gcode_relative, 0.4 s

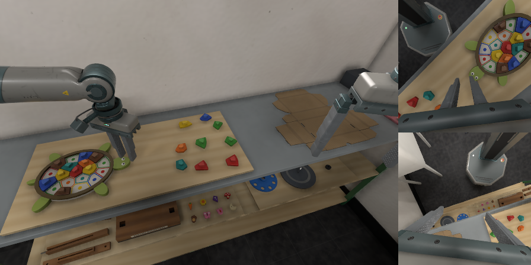R 439 -242 262, 0 0 -100, 0 100 0, 128. L 468 322 84, -1 1 -100, 13 99 1, 30. Base. Camera 135 17 572, 69 14 -71, 20 -98 0

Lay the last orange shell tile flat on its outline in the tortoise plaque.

T1 G91 G1 X-0.2 Y-0.8 Z-0.1
T2 G91 G1 X73.9 Y-91.4 Z-8.8 A0.2 B-0.2 C0.7 S30.2
